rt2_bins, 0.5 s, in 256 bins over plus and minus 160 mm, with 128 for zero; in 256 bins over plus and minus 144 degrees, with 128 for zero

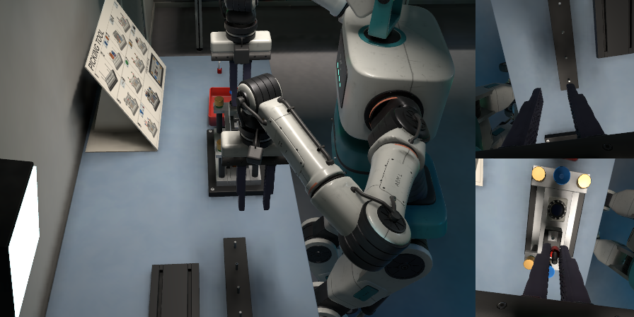R 372 29 222, -1 -1 -100, -99 -14 1, 14. L 320 320 179, 0 0 -100, 99 14 0, 38. Base. Camera 301 1118 981, 5 -76 -65, -100 -8 2

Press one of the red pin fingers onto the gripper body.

0 128 145 121 128 128 128 254 128 128 128 128 128 128 180 128 128 128
